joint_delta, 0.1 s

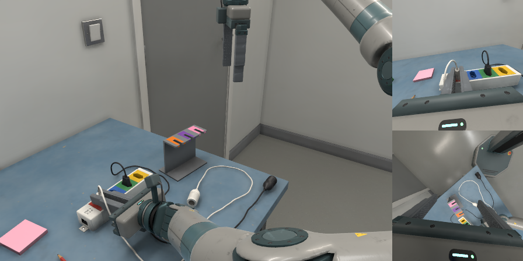R joints 0 111 17 119 -64 94 -147, 405 -485 312, 0 0 -100, 0 100 0, 128. L joints 80 -9 -122 66 -21 -40 -53, 768 -302 56, 74 -65 -19, -66 -75 0, 13. Torso joints 710. Camera 602 340 577, -10 -87 -48, -99 12 0

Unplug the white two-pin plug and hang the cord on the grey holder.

R501499499502499500501500 L525508508529520491489487
